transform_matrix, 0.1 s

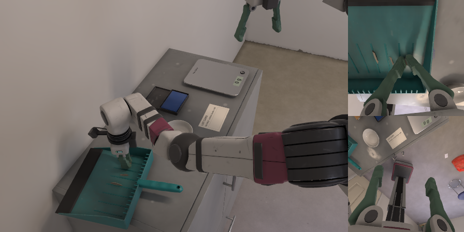R 525 52 1155, 0 0 -100, 0 -100 0, 100. L 493 475 823, 0 0 -100, 94 -34 0, 2. Camera -174 520 1653, 68 -21 -70, -34 -94 -4
right matrix: 1.000 0.000 0.000 0.525 0.000 -1.000 0.000 0.052 0.000 0.000 -1.000 1.155; gripper: 0.100
left matrix: 0.337 0.942 0.002 0.493 0.942 -0.337 -0.004 0.475 -0.003 0.003 -1.000 0.823; gripper: 0.002

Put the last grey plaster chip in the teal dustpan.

left matrix: 0.334 0.943 0.006 0.494 0.943 -0.334 0.001 0.475 0.003 0.005 -1.000 0.819; gripper: 0.000
